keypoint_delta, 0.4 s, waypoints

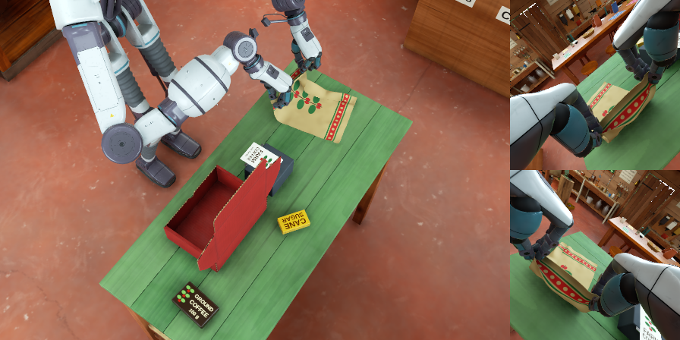R 78 1449 1081, 1 100 0, 92 -1 -40, 0, tips 21 51 154, 28 66 156, 5 62 155. L 175 1456 1220, 0 100 1, -68 0 73, 0, tips 19 -42 152, 29 -58 153, 5 -57 152. Base. Camera 1565, 0 87 49, 100 0 0

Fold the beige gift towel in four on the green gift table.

R538497490500499498501499501t504535484i501475489m501489494 L521498500499500499500500501t506472489i500518491m501506497 B500500500
